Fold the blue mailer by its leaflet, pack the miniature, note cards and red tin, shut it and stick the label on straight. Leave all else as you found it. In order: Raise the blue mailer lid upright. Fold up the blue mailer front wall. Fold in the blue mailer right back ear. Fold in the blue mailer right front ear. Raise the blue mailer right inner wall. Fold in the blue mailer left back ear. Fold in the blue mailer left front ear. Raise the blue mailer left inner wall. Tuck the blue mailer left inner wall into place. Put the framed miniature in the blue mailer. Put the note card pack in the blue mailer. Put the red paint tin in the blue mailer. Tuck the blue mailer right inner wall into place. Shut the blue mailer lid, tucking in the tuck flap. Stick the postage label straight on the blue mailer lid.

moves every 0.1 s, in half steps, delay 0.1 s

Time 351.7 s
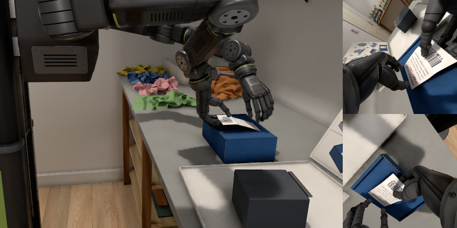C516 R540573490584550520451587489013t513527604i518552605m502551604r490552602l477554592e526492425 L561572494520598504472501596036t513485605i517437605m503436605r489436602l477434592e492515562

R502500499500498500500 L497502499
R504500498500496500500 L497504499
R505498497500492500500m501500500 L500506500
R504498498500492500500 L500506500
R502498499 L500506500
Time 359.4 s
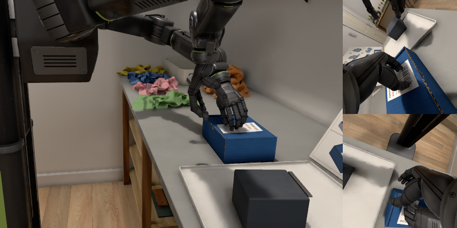C516 R530556454557581484423559525050t513508604i518570605m503570605r490571602l476573592e516482387 L541577490521598504472502596036t513486605i517437606m503436605r489436602l477434592e486517570

R550486450513550532500e478518451 Li502499500
R547488457512544527500e484516466 L494512501
R532490467508532519500e489516476
R519494481506518511500e493506488 Lt503500500
R507498492502508504500e498504496
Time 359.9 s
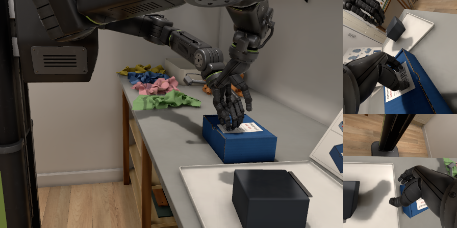C516 R539553443531592478425538555050t513508604i518570605m503570605r490572602l476573592e512486379 L540577490521598504472502596036t513486604i518437605m503436605r489436602l477434592e486517570

Li501499500e503500496
R498498501
Lt504499500
hold
Lt502497500i501501500m500503500r500503500l500503500
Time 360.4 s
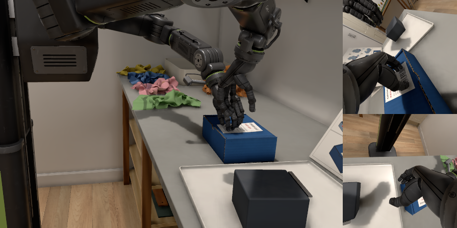C516 R539553443530593478426537556050t513508604i518570605m503570605r490572602l476573592e512485379 L540577490521598504472502596036t513485604i518436605m503436605r489436602l477434592e486516570

Lt501492500i500507500m500508500r500508500l500509500
L494510501t500488500i500511500m500512500r500511500l500512500
Lm500505500r500505500l500505500
Lt501495500i500510500m500505500r500505500l500504500
Lt500497500i501507500l500502500
